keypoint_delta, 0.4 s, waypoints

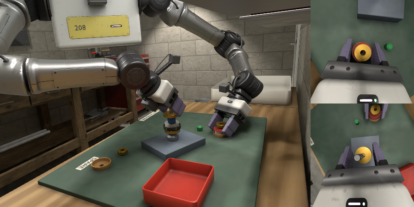R 35 172 617, 54 70 46, 64 0 -76, 51. L 186 270 669, -62 70 -35, -50 0 87, 50. Base. Camera 306, -2 25 97, 100 8 0

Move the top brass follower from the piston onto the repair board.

R500499501509502487491501509 L500500500495500509506500490 B500500500
